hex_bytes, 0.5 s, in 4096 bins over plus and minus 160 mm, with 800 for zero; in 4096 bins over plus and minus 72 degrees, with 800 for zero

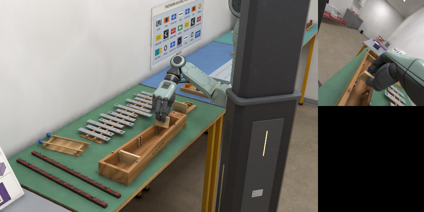R 40 883 1676, -13 97 -22, -44 -26 -86, 5, tips 19 43 148, 31 68 149, 9 67 150, -14 51 68. Base. Camera 994, 1 44 90, 100 -3 0

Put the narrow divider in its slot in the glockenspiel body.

7E97B98697F37EF832FFF800800800800800800800800800800800800800800800
